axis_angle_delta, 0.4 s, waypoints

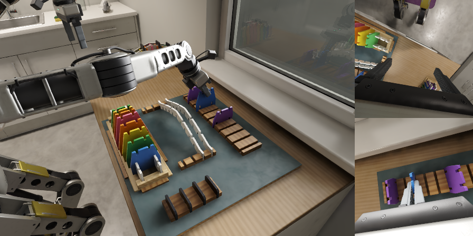R 700 -241 94, 49 -11 -86, -21 -98 0, 5. L 391 103 293, 0 0 -100, 0 100 0, 110. Base. Camera 179 -729 528, 48 63 -61, 77 -64 -5

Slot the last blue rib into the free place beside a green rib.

right position: -3.1 1.5 7.9; rotation: 0.82 -0.57 0.08 0.1; gripper: 0.0
left position: 0.0 0.0 0.0
base: 0.0 0.0 0.0
